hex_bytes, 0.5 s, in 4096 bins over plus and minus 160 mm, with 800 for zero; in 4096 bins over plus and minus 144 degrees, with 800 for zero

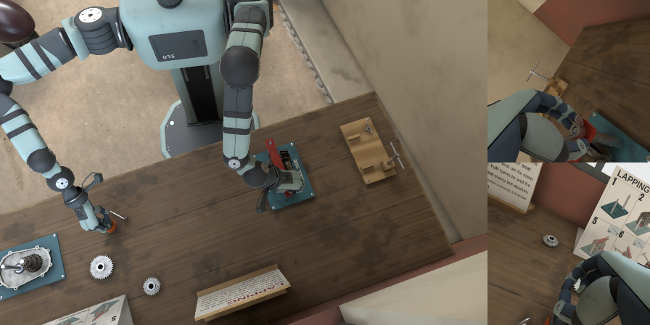R -430 1223 212, 37 93 5, 10 1 -99, 0, tips 14 33 90, 17 42 91, 6 37 57, -8 35 51. L 106 1186 296, 0 100 1, -99 0 -14, 23, tips 12 -22 104, 20 -57 105, 6 -57 105, -8 -34 55. Base. Camera 1335, -2 95 31, 100 2 0

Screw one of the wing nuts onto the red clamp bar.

7FE7FB7FD800800800FFF8008008008008008008008008008008008007E37DE8107FF7FDAA6D758007C480080082680180080F803800800800800800800
